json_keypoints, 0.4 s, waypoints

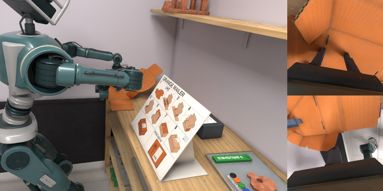R 394 114 863, 17 54 -82, -25 -78 -57, 0. L 578 309 835, 1 0 -100, -23 -97 0, 59. Base. Camera -115 -1083 1408, 51 77 -37, 85 -53 8
{"right": {"points": [373.1, 49.0, 961.2, 396.1, 122.1, 868.2, 391.0, 106.4, 856.9]}, "left": {"points": [577.7, 309.2, 954.9, 569.3, 270.6, 834.8, 587.5, 347.9, 834.9]}, "base": [0.0, 0.0, 0.000]}

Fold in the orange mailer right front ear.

{"right": {"points": [433.5, 87.4, 999.1, 450.2, 140.0, 892.0, 444.5, 122.4, 884.4]}, "left": {"points": [577.1, 312.9, 940.0, 567.5, 274.4, 819.9, 585.4, 352.4, 820.2]}, "base": [0.0, 0.1, 0.000]}
